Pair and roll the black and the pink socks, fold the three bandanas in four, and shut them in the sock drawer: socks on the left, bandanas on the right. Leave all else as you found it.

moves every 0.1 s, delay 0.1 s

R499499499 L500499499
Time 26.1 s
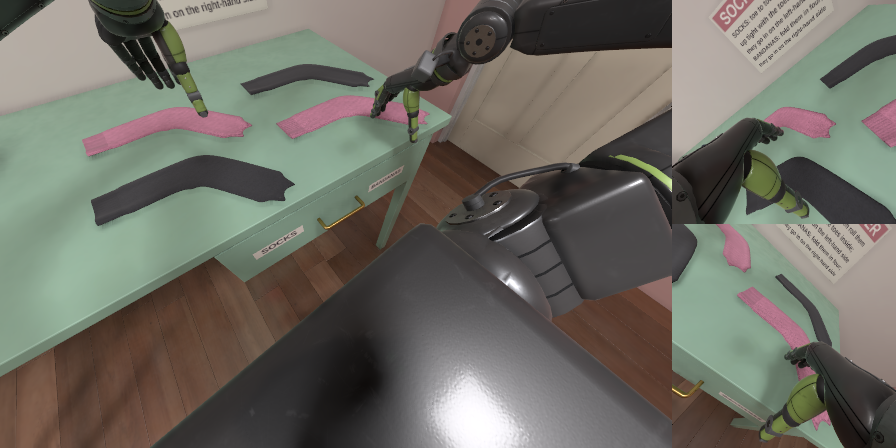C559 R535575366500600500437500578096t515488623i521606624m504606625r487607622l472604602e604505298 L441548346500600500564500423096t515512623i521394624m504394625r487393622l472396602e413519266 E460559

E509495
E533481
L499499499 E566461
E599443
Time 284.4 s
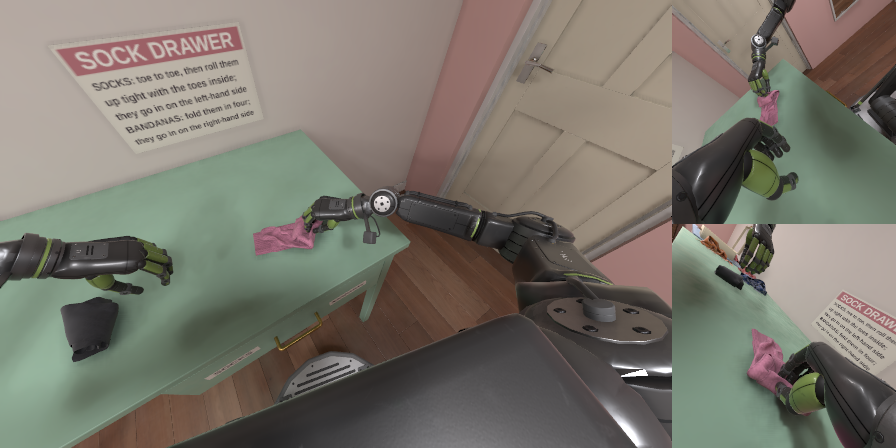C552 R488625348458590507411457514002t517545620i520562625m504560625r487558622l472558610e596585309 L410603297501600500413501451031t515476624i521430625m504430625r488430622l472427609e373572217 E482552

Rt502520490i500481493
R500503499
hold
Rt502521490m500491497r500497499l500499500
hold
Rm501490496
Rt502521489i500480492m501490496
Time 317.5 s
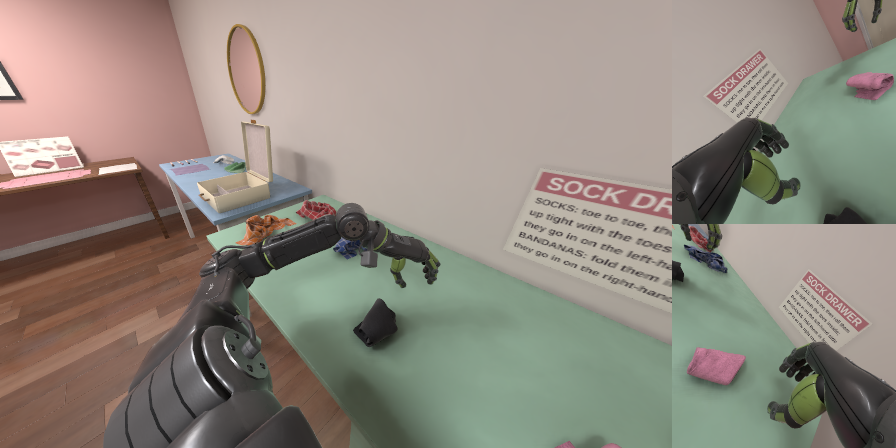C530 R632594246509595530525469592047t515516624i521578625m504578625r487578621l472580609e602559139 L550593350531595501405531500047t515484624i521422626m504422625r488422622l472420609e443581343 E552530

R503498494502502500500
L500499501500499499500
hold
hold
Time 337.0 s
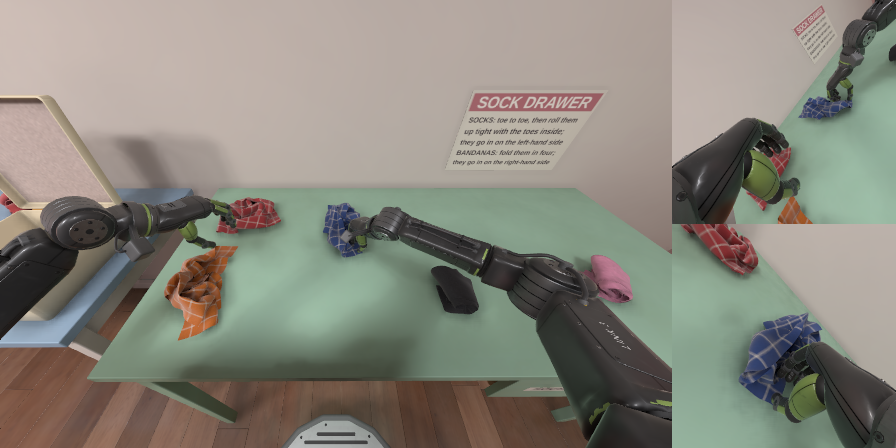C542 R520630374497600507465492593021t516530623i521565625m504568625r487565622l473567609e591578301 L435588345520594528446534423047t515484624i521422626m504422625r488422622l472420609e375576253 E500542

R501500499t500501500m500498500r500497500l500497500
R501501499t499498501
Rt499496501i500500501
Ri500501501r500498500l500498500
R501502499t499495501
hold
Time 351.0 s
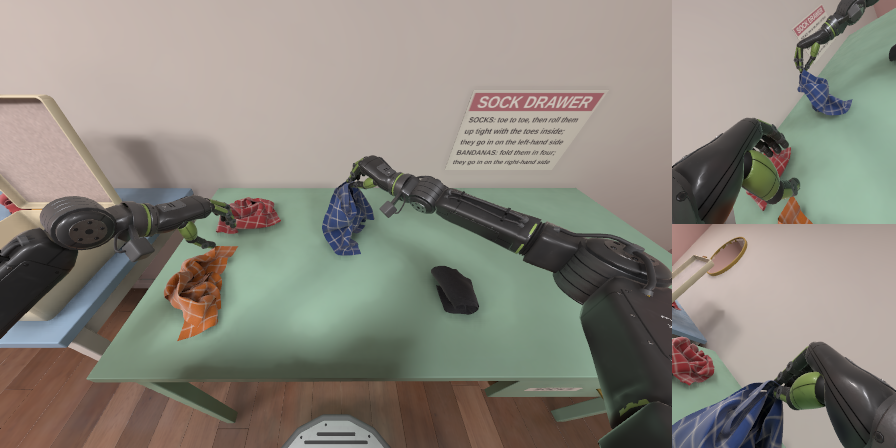C542 R515581392449566555455425549000t515538625i522551626m502551626r488547622l473549610e601565298 L435588344520594528446534423047t515484624i521422626m504422625r488422622l472420609e375576252 E500542

R500465484501501502500
R499465484502501502500
R499467484502501502500
R499465485502501502500
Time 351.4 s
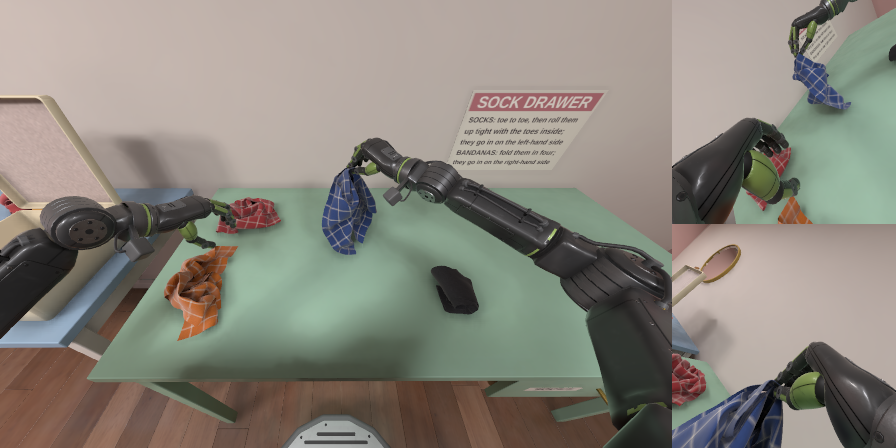C542 R514564385449563558458422547000t515538625i522551626m502551626r488547622l473549610e604567296 L435588344520594528446534423047t515484624i521422626m504422625r488422622l472420609e374576253 E500542

R499465485502501502500
R499465484502501502500t505538481
R499466485503501502500
R500466485503501503500
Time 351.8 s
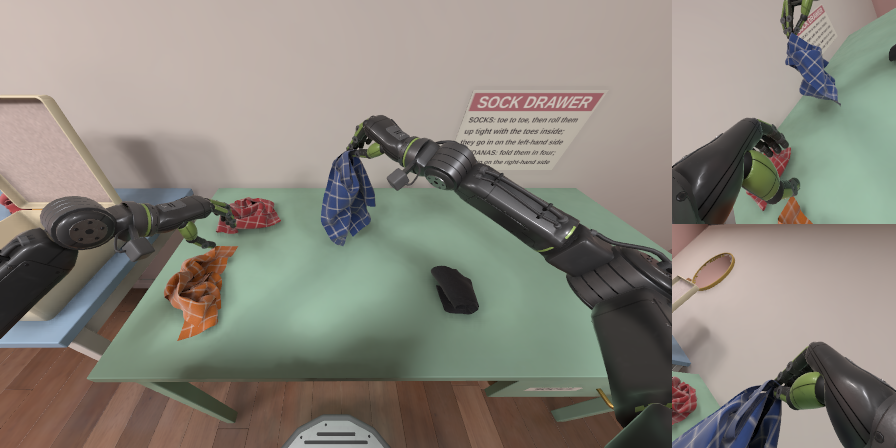C542 R514551379448560561461420546000t515538625i522551626m502551626r488547622l473549610e605566295 L435588344520594528446534423047t515484624i521422626m504422625r488422622l472420609e374576253 E500542

R499466485503502503500
R499465485503502502500
R499465485503501502500
R499465485503501503500
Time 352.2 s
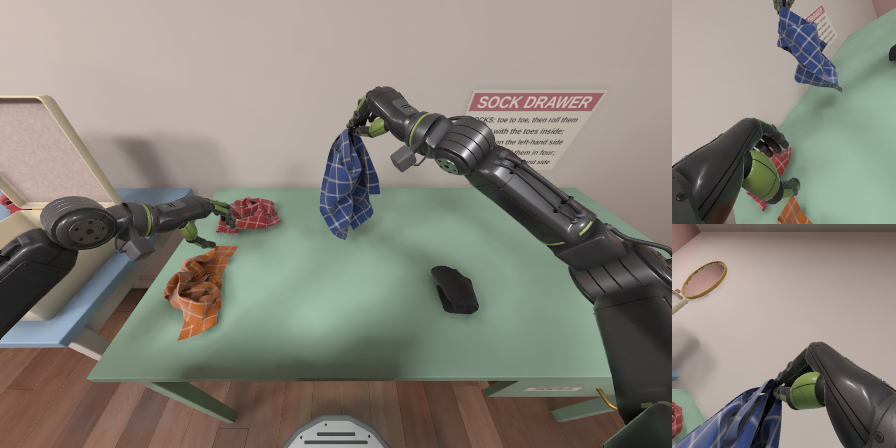C542 R513534373448555565465417543000t514538625i522551626m502551626r488547622l473549610e605564296 L435588344520594528446534423047t515484624i521422626m504422625r488422622l472420609e374576253 E500542

R499467486503501503500
R500474489503501502500
R500483492502501501500
R501491495
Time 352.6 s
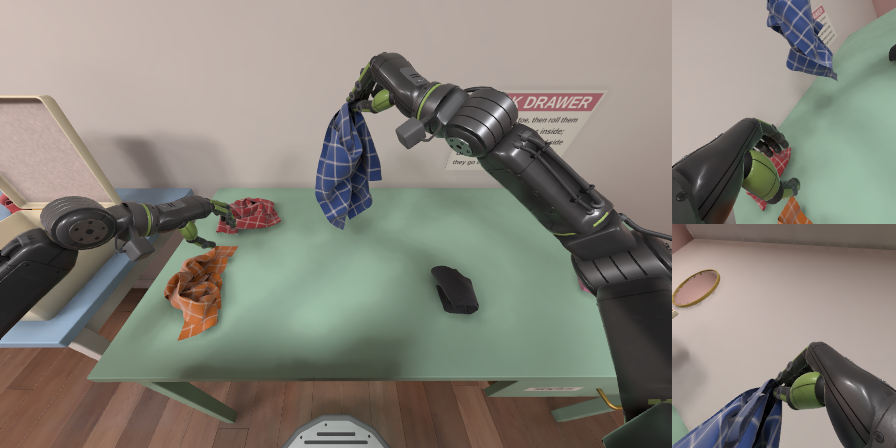C542 R512522368447551568469414540000t514538625i522551626m502551626r488547622l473549610e604560297 L435588345520594528446534423047t515484624i521422626m504422625r488422622l472420609e375576253 E500542

R501496498
hold
hold
hold
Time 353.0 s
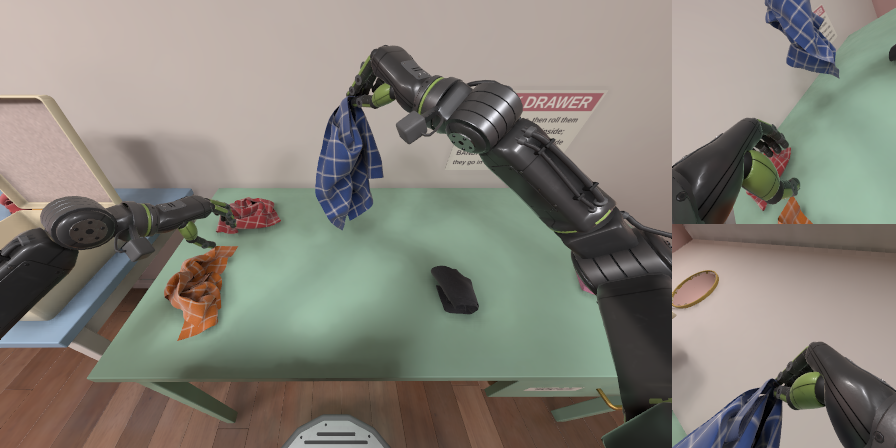C542 R512521367447550568469414540000t514538625i522551626m502551626r488547622l473549610e604559298 L435588345520594528446534423047t515484624i521422626m504422625r488422622l472420609e375576253 E500542

hold
hold
hold
hold
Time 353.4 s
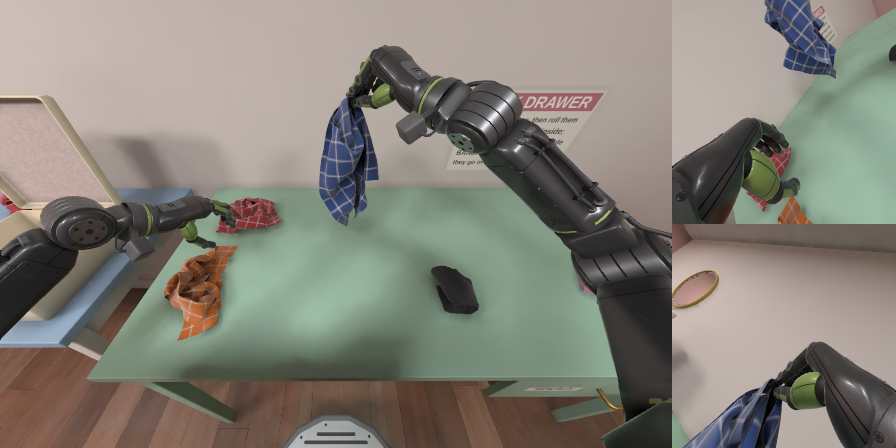C542 R512521367447550568469414540000t514538625i522551626m502551626r488547622l473549610e604559298 L435588344520594528446534423047t515484624i521422626m504422625r488422622l472420609e375576253 E500542

hold
hold
hold
hold
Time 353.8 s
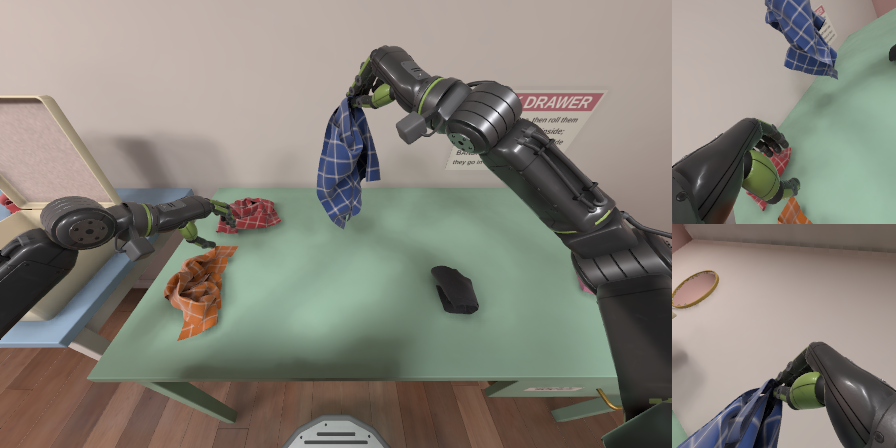C542 R512521367447550568469414540000t514538625i522551626m502551626r488547622l473549610e604559298 L435588344520594528446534423047t515484624i521422626m504422625r488422622l472420609e375576253 E500542

hold
hold
hold
hold
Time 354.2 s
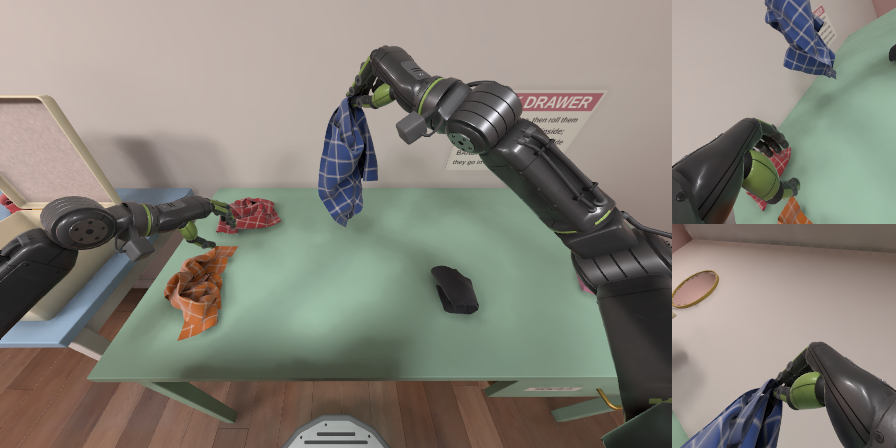C542 R512521367447550568469414540000t514538625i522551626m502551626r488547622l473549610e604559298 L435588344520594528446534423047t515484624i521422626m504422625r488422622l472420609e374576253 E500542

hold
hold
hold
hold
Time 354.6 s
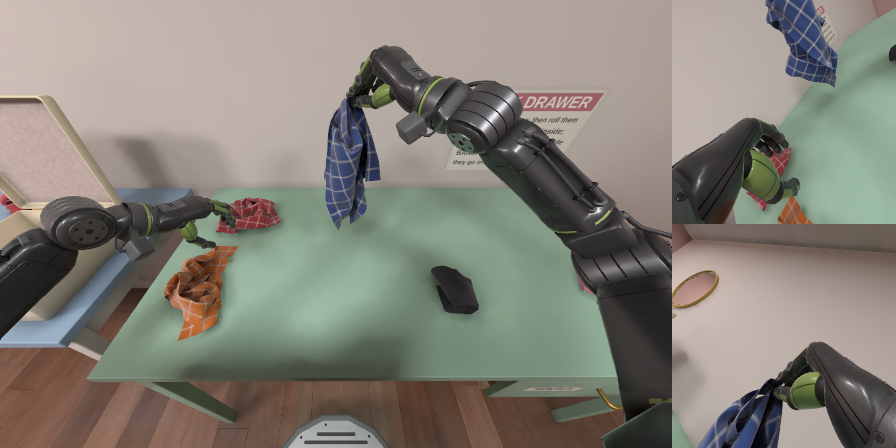C542 R512521367447550568469414540000t514538625i522551626m502551626r488547622l473549610e604559298 L435588344520594528446534423047t515484624i521422626m504422625r488422622l472420609e374576253 E500542

hold
hold
hold
hold
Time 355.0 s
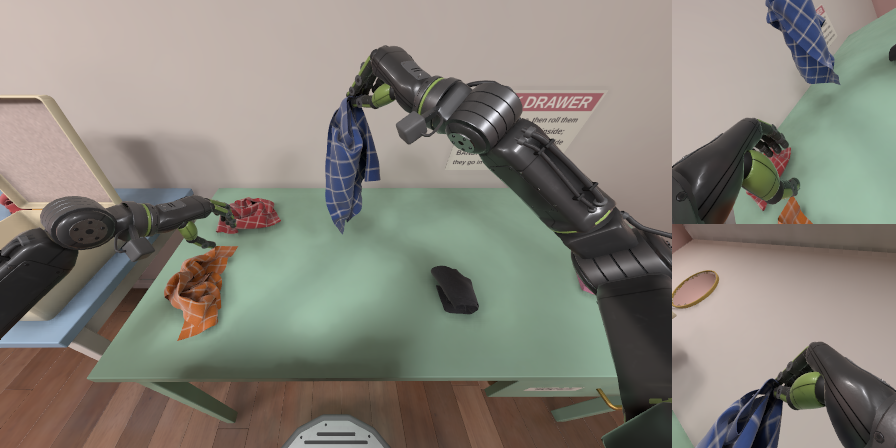C542 R512521367447550568469414540000t514538625i522551626m502551626r488547622l473549610e604559298 L435588344520594528446534423047t515484624i521422626m504422625r488422622l472420609e374576253 E500542

hold
hold
hold
hold
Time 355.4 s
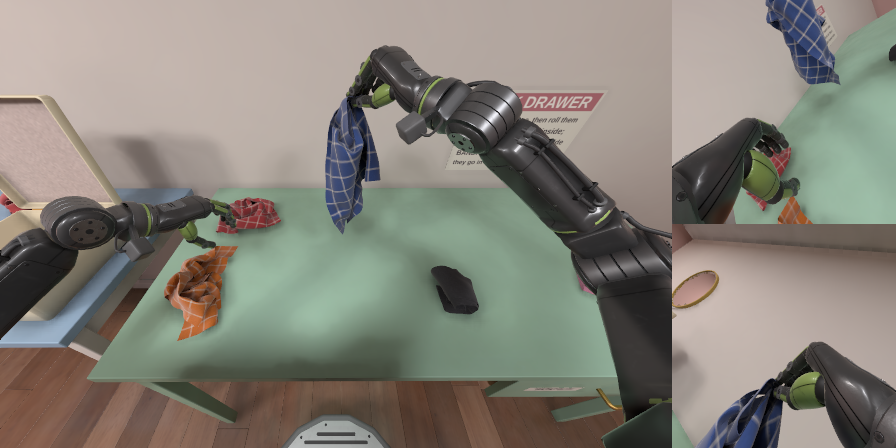C542 R512521367447550568469414540000t514538625i522551626m502551626r488547622l473549610e604559298 L435588344520594528446534423047t515484624i521422626m504422625r488422622l472420609e374576253 E500542

hold
hold
hold
hold
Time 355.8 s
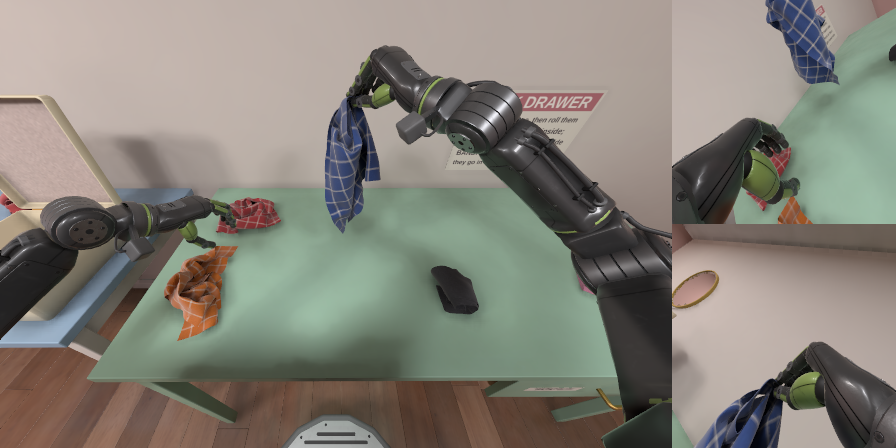C542 R512521367447550568469414540000t514538625i522551626m502551626r488547622l473549610e604559298 L435588344520594528446534423047t515484624i521422626m504422625r488422622l472420609e374576253 E500542

hold
hold
hold
hold
hold
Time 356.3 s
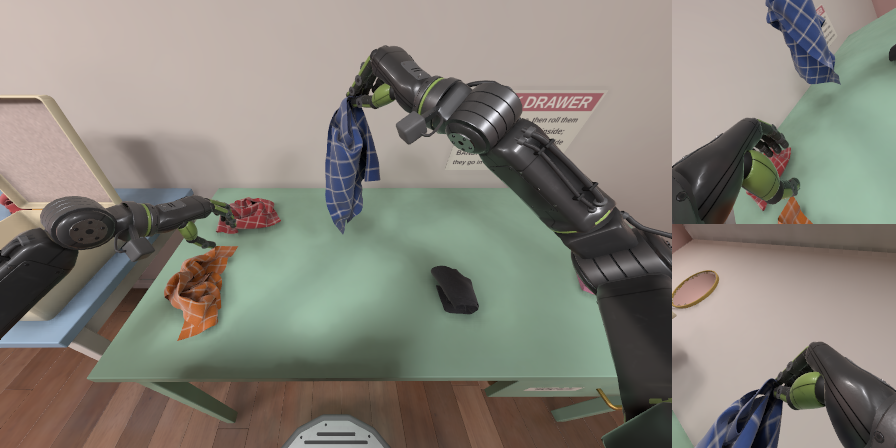C542 R512521367447550568469414540000t514538625i522551626m502551626r488547622l473549610e604559298 L435588344520594528446534423047t515484624i521422626m504422625r488422622l472420609e374576253 E500542

hold
hold
R501498499 L503498499500499498500
R501496499500501500500 L505497499500497495500
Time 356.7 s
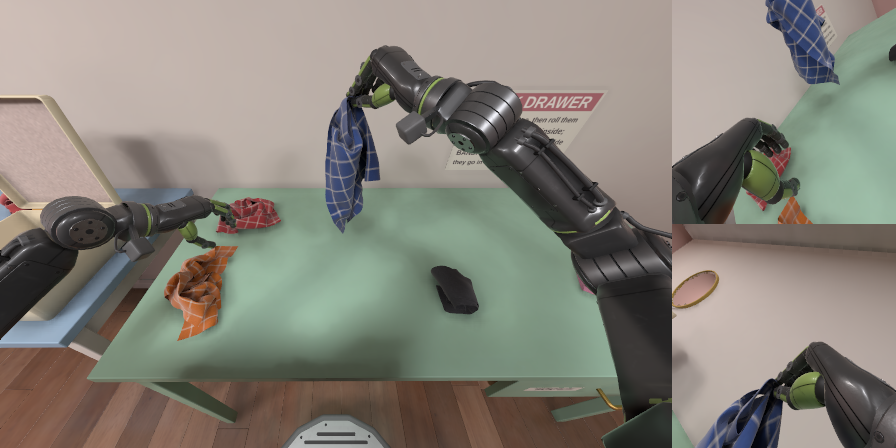C542 R512521367447550568469414540000t514538625i522551626m502551626r488547622l473549610e604559298 L435588345520594528446534423047t515484624i521422626m504422625r488422622l472420609e374576253 E500542

R500494499500502500500 L507496498499495491500
R500492499500502500500 L509496498499493487500
R500491499500502500500 L511496498499492486500
R500490499500503500500 L512496498498492486500t500499500i500501500l500501500
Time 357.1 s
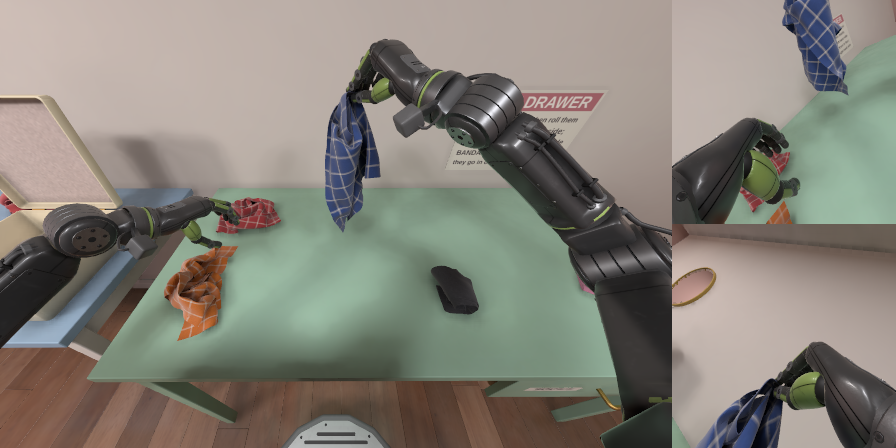C542 R512519368449550570470414541000t514538625i522551626m502551626r488547622l473549610e603558299 L439587344532590529459541418047t515484624i521422626m504422625r488422622l472420609e375578251 E500542

R500491499500503500500 L512495498498492486500
R500491499500502500500 L511496498499492486500
R500491499501502500500 L511496498499492486500
R500491499501503501500 L511496498499492486500m500501500r500501500
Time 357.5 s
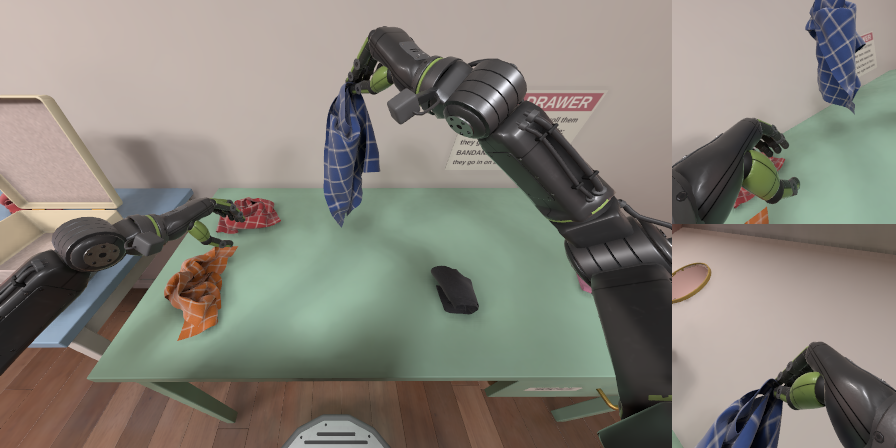C542 R512515368451551571471414542000t514538625i522551626m502551626r488547622l473549610e601556300 L443585344545584531476545414046t515483624i521423626m504422625r488422622l472420609e376583249 E500542

R500491499500503501500 L512496498499492486500
R500491499500502500500 L512497499499492486500
R500491499500502500500 L512497498498492486500
R500491499500503500500 L512497498498492486500
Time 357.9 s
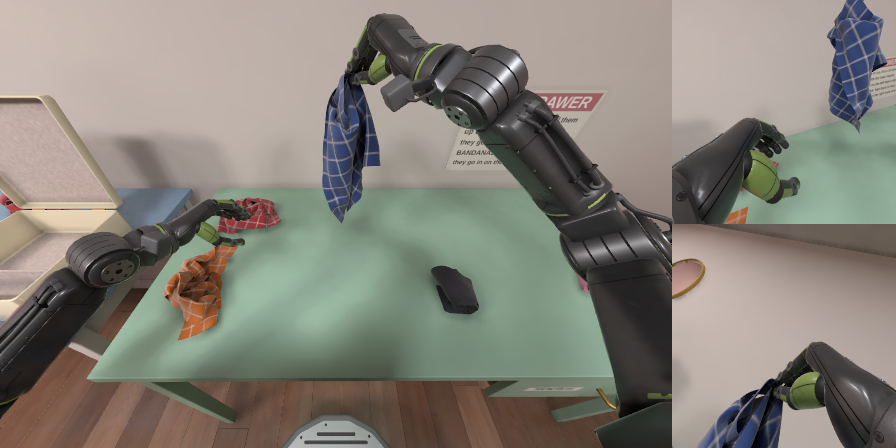C542 R511512368454550573474413543000t514538625i522551626m502551626r488547622l473549610e599554302 L449584344559572537500546411045t515483624i521423626m504423625r488423622l472420609e381592248 E500542

R500490499 L512496498499492486500
R500491500500502500500 L512496499499492486500
R500491499500503500500 L512497499499492486500
R500491499 L512497499499492486500t500499500i500501500r500501500l500501500
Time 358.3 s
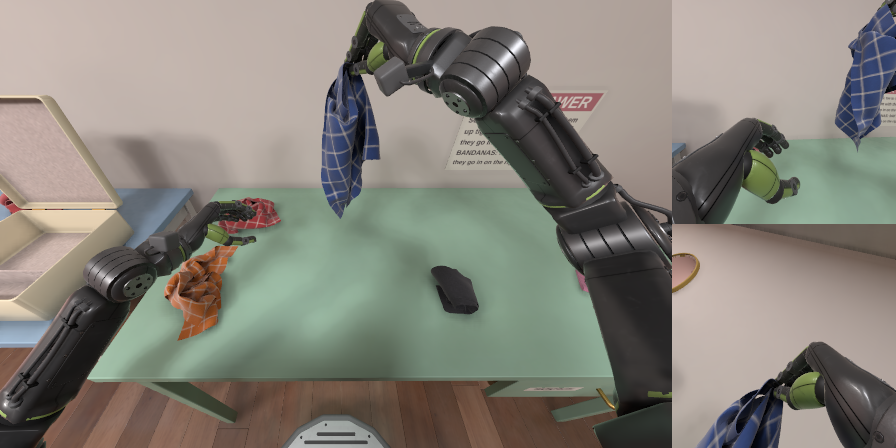C542 R511508369457550575475414544000t514538625i522551626m502551626r488547622l473549610e596552303 L455582344569559543520541411045t515483624i521423626m504423625r488423622l472420609e390604247 E500542

R500492499500502500500 L515497500498492486500
R500492499500502500500 L518496501498492486500
R500492499500502500500 L521495502499492486500
R500492500501502500500 L522495502499492486500t500499500i500501500
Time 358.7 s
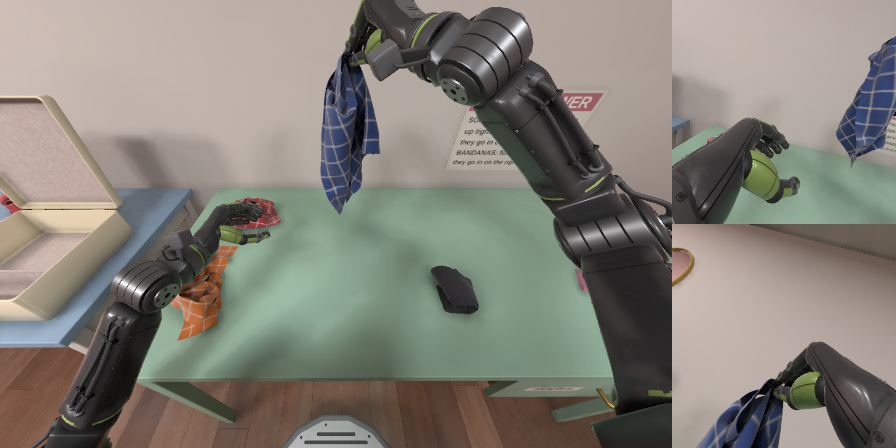C542 R510505369459551576476414545000t514538625i522551626m502551626r488547622l473549610e594549304 L461580345574544550539532414044t515483624i521424626m504423625r488423622l472421609e405616248 E500542

R500492499501502500500e497492501 L522496503499492486500m500501500
R500493499500502500500 L522496504499492486500
R500493499500502500500 L522495504499492486500e546512503
R499493499500502500500 L522495503498492486500e539506502
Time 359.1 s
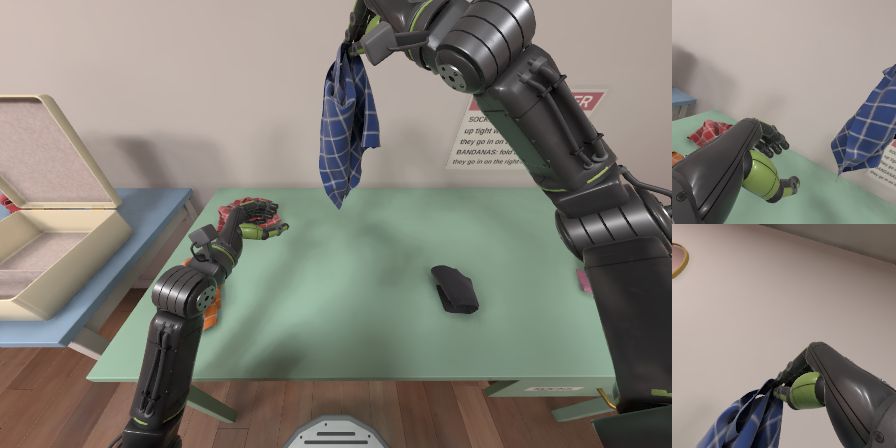C542 R510502369461550577478414545000t514538625i522551626m502551626r488547622l473549610e593546305 L471578347575529559555521419042t515482624i521425626m504424625r488424622l472421609e426625251 E500542

R499492499500502500500 L522496504498492486500e536504501
R499492499500502500500 L522496504499492486500e536503501
R498492499500502500500 L522496504499492486500e536502501
R498493499500502500500 L521496503499492487500e531500502
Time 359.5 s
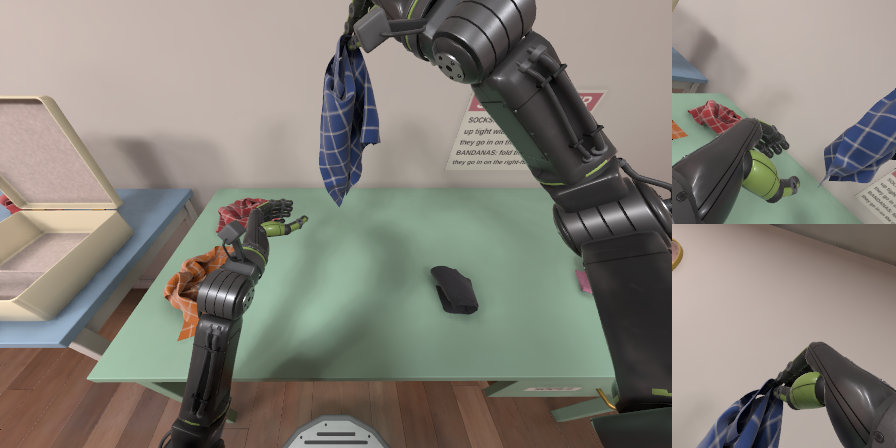C542 R510499370464550578479414546000t514538625i522551626m502551626r488547622l473549610e591544305 L480576349572515568568505427042t515482624i521425626m504424625r488424622l472421609e443628251 E500542

L513497502499495492500e504498507
L504498500e475497514
L499499499e461494517
Le459491518
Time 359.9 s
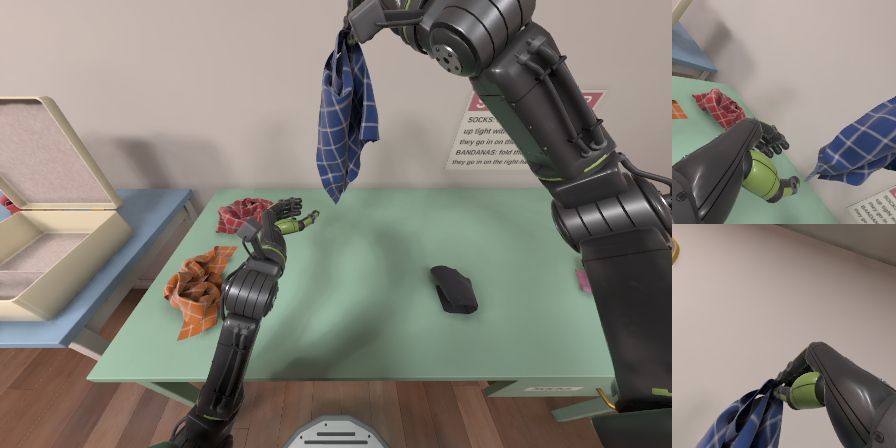C542 R510498370465550579480414546000t514538625i522551626m502551626r488547622l473549610e590542306 L485575351569509572572498431042t515482624i521425626m504424625r488424622l472421609e445627254 E500542

R499498498 Le460488518
Le462486519
Le464483520
Le466481520
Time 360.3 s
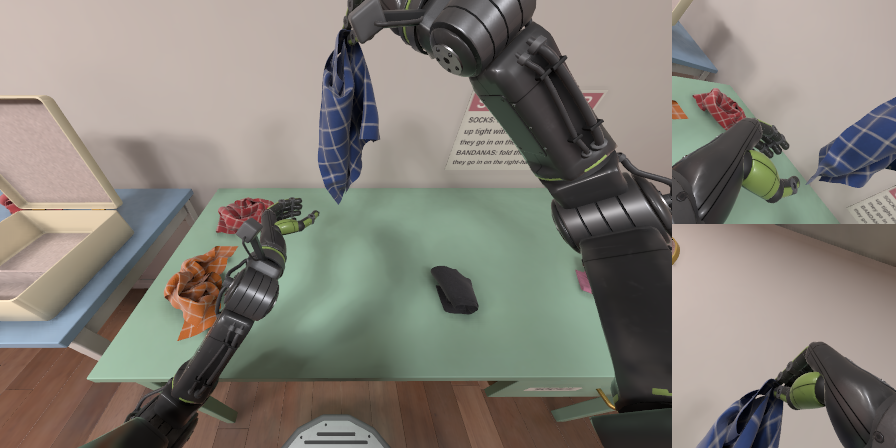C542 R510498369465550579480414546000t514538625i522551626m502551626r488547622l473549610e590543306 L485575350569509572572498431042t515482624i521425626m504424625r488424622l472421609e428622262 E500542

R500497499500501500500 L504498500500498497500r500501500l501501500e485487517
R499495499 L514497502499495491500e518501511
R500494499500501500500 L519496503499494489500
R501495499500501500500 L516496502499495491500
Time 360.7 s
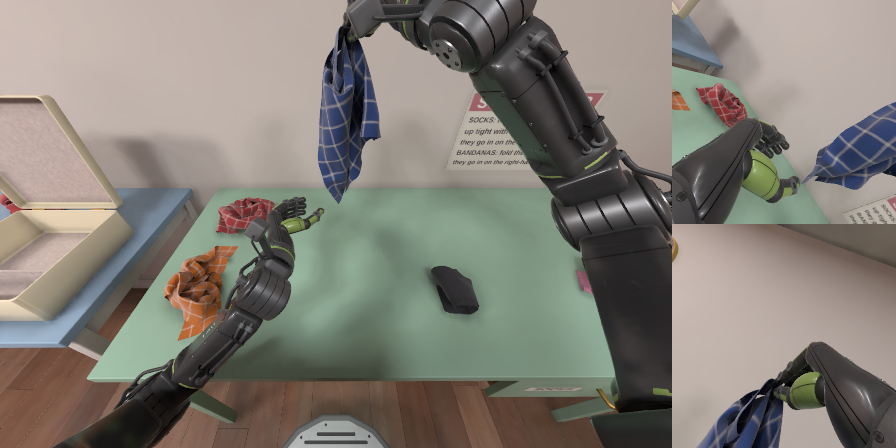C542 R510497370466550579480414546000t514538625i522551626m502551626r488547622l473549610e590542306 L489574351566504575575491434042t515482624i521425626m504424625r488424622l473422609e424618268 E500542

L509498500499497495500
hold
R498498498 L499499499
hold
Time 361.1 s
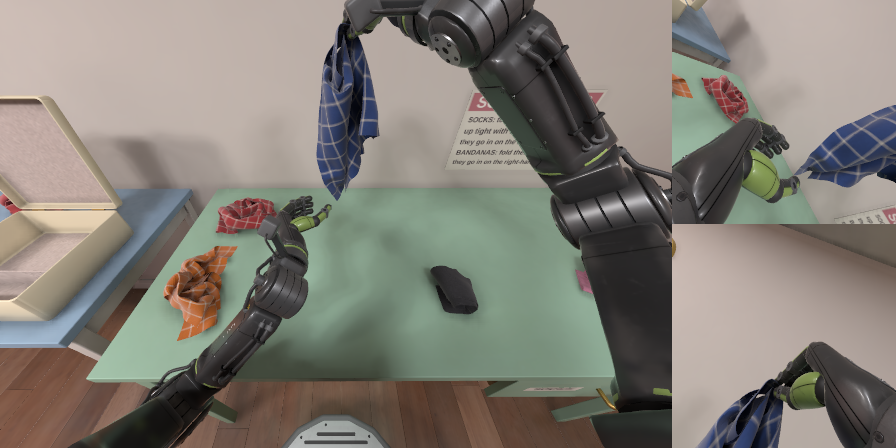C542 R510496370466550579481414547000t514538625i522551626m502551626r488547622l473549610e589541306 L492574352563500578577485438042t515482624i521425626m504424625r488424622l473422609e433620269 E500542

hold
hold
hold
L500499499
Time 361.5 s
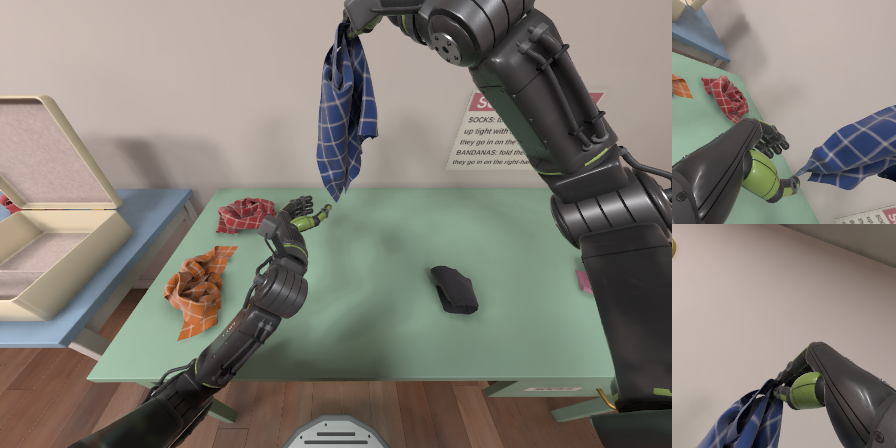C542 R509496370466550579480414547000t514538625i522551626m502551626r488547622l473549610e589541306 L492574352563500578577485438042t515482624i521425626m504424625r488424622l473422609e433620269 E500542

hold
hold
hold
hold
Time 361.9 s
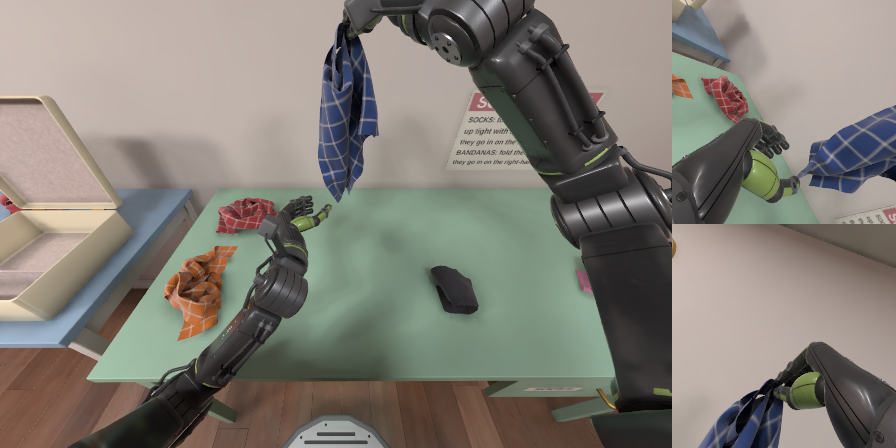C542 R509496370466550579480414547000t514538625i522551626m502551626r488547622l473549610e589541306 L492574352563500578577485438042t515482624i521425626m504424625r488424622l473422609e433620269 E500542

hold
hold
hold
hold
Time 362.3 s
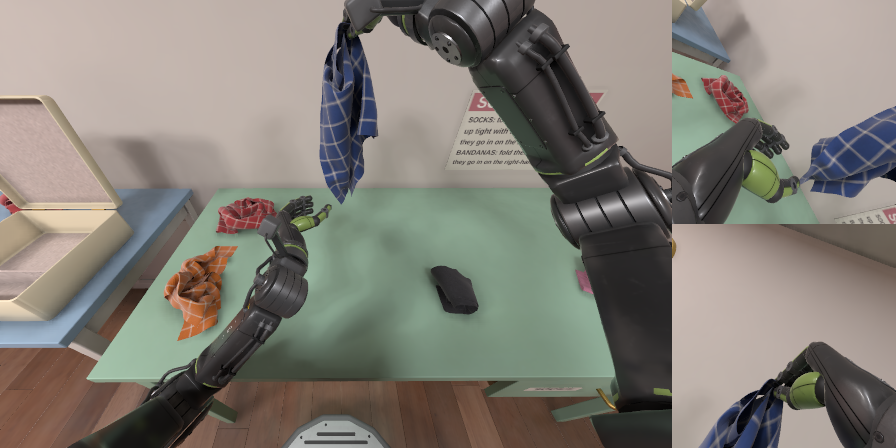C542 R509496370466550579480414547000t514538625i522551626m502551626r488547622l473549610e589541306 L492574352563500578577485438042t515482624i521425626m504424625r488424622l473422609e433620269 E500542

hold
hold
hold
hold
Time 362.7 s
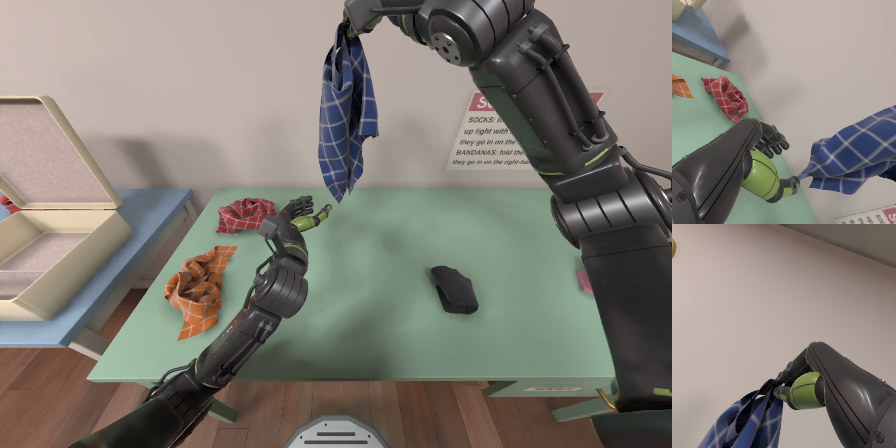C542 R509496370466550579480414547000t514538625i522551626m502551626r488547622l473549610e589541306 L492574352563500578577485438042t515482624i521425626m504424625r488424622l473422609e433620269 E500542

hold
hold
hold
hold
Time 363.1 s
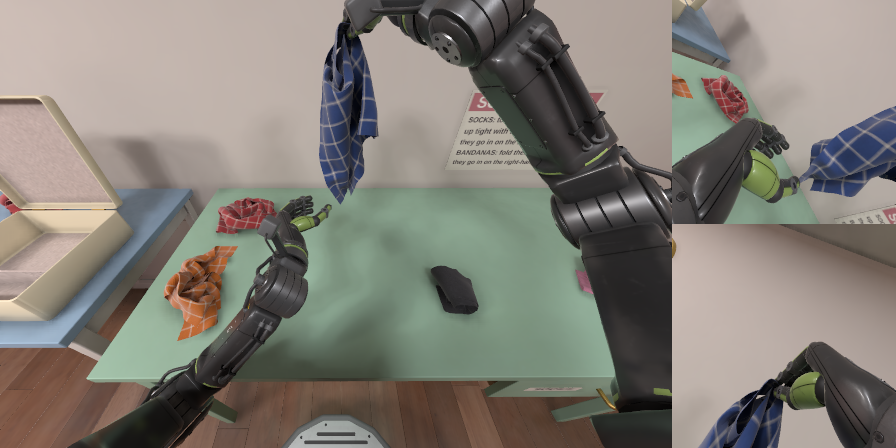C542 R509496370466550579480414547000t514538625i522551626m502551626r488547622l473549610e589541306 L492574352563500578577485438042t515482624i521425626m504424625r488424622l473422609e433620269 E500542

hold
hold
hold
hold
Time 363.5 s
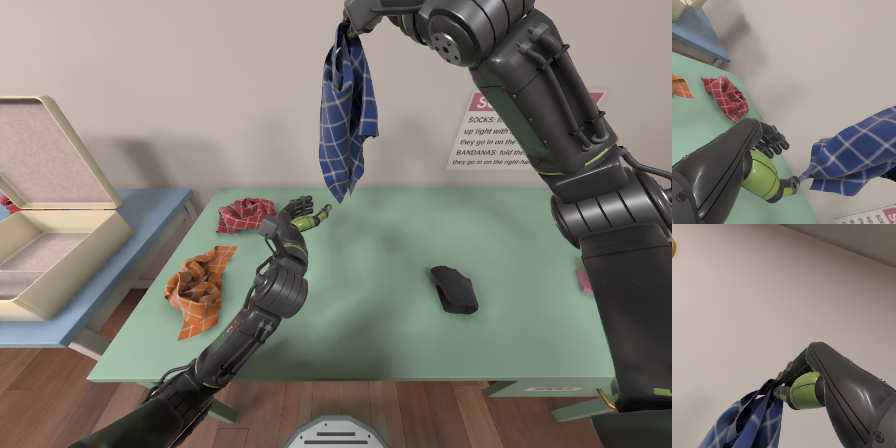C542 R509496370466550579480414547000t514538625i522551626m502551626r488547622l473549610e589541306 L492574352563500578577485438042t515482624i521425626m504424625r488424622l473422609e433620269 E500542

hold
hold
hold
Le495497504
Le483489513
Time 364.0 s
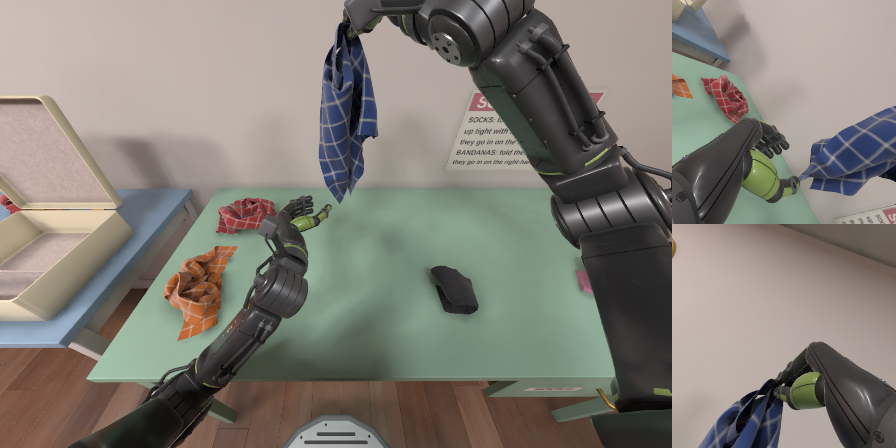C542 R509496370466550579480414547000t514538625i522551626m502551626r488547622l473549610e589541306 L492574352563500578577485438042t515482624i521425626m504424625r488424622l473422609e433620269 E500542

Le473481521
R499499499500501500500 Le472477523
Le474475523
Le476472523
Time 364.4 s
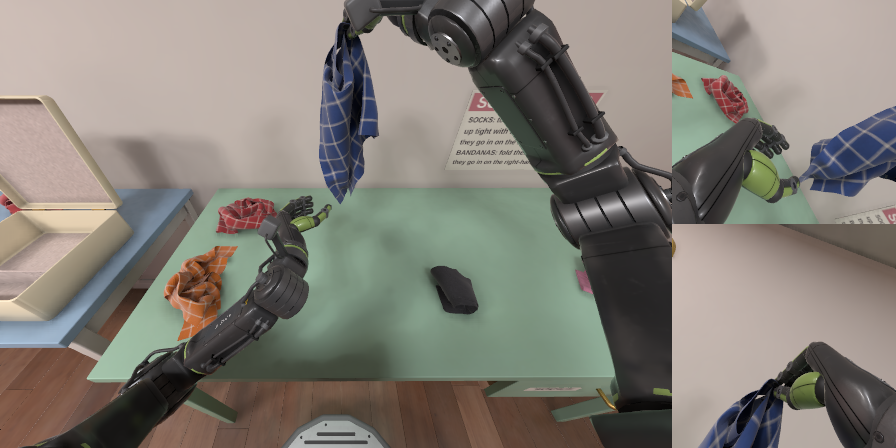C542 R510496370467551580481414547000t514538625i522551626m502551626r488547622l473549610e589541306 L492574352563500578577485438042t515482624i521425626m504424625r488424622l473422609e424613277 E500542

Le478471522
Le485477516
hold
hold
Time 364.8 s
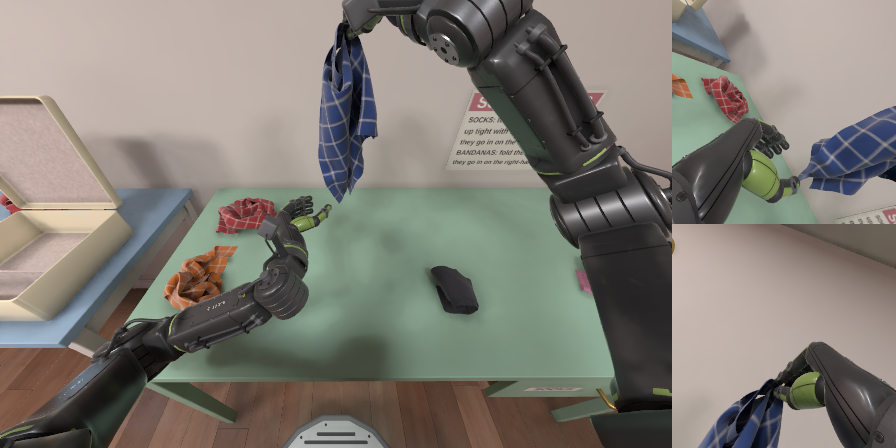C542 R509496370467551580481414547000t514538625i522551626m502551626r488547622l473549610e589541306 L492574352563500578577485438042t515482624i521425626m504424625r488424622l473422609e415602285 E500542

hold
hold
hold
L504499501m500501500
L508499502i500501500r500501500l500501500e510506501
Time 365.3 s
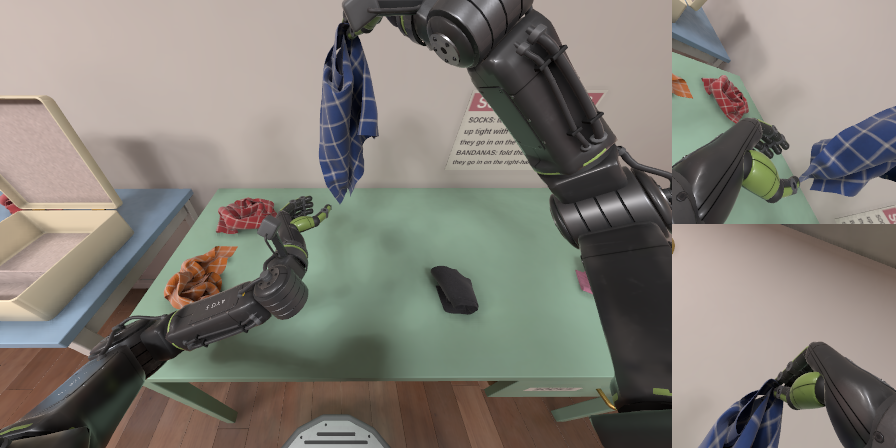C542 R509496370467550580481414547000t514538625i522551626m502551626r488547622l473549610e589541306 L492574352563500578577485438042t515482624i521425626m504424625r488424622l473422609e415602286 E500542

L513498504501500499500t500495500i500503500e518511499
L517498507t500496500m500503500r500503500l500503500e524514499
L517498511500500500500t500492499i500505499m500503499e526513499
L515499513t500497500i500503500m500505500r500504500l500503500e525511499
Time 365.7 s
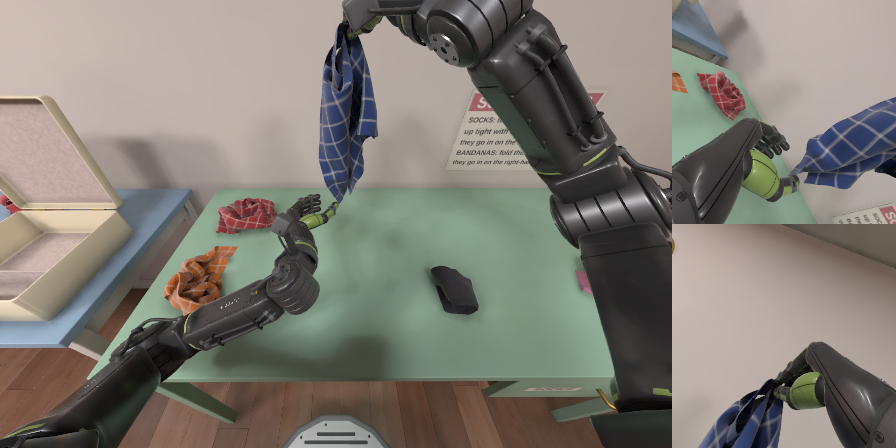C542 R509496370467551580481414547000t514538625i522551626m502551626r488547622l473549610e589541306 L496574354563499577577485437039t515480624i521427626m504425625r488425622l473423609e422606286 E500542

L513499513t500495499i500504499m500501499r500503500l500503500e523510498
L511499512t501487497i500508499m500503499e521508498
L506499507t500498500i500501500m500501500l500502500e513505498
Lt501493499i500503500m500503500
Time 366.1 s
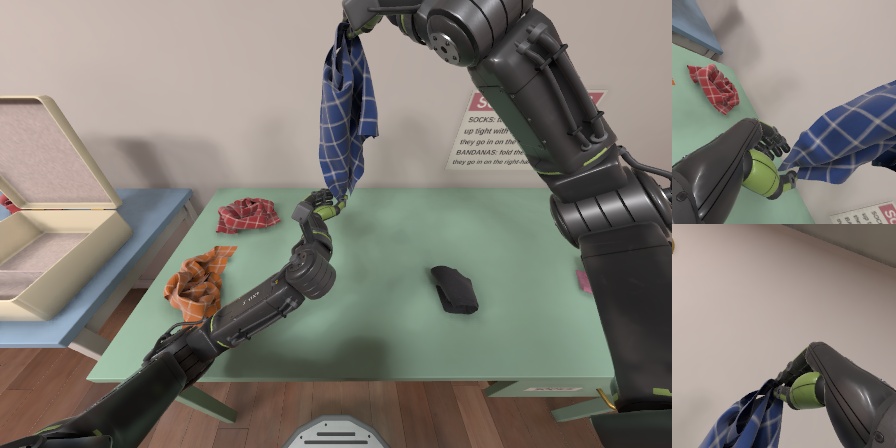C542 R509496370467551580481414547000t514538625i522551626m502551626r488547622l473549610e588541306 L503573361563500577576485437026t515472623i521433625m504429624r488430622l473427609e433610285 E500542

Lt499508502i500496501m500500501
Lt499503502i500500501m500503501r500504500l500504500
Lt499500500i500501500m500500501
Lt500500501i500502500m500503500r500503500
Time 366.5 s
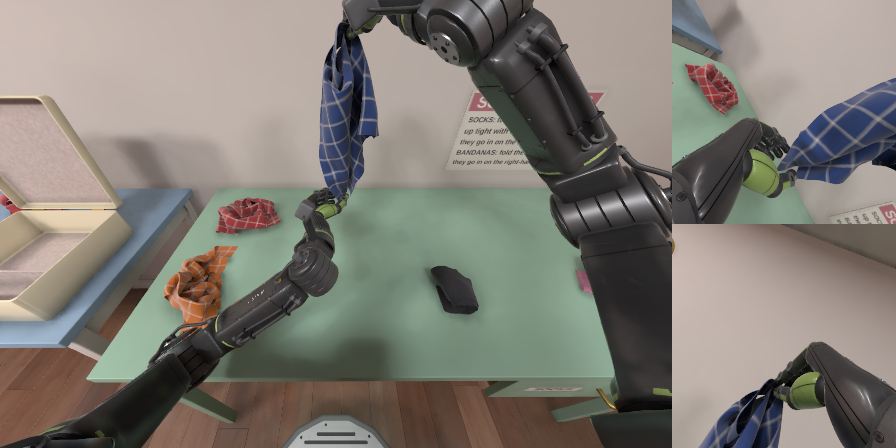C542 R509496370467550580481414547000t514538625i522551626m502551626r488547622l473549610e589541306 L504573361563500577576485437025t515473624i521433626m504432625r488432622l473430609e434610285 E500542

Li500501500
Lt500499500i500503500m500505500r500503500l500503500
Lt501492498i500504499m500502499
Lt500497500i500503500m500503500r500503500
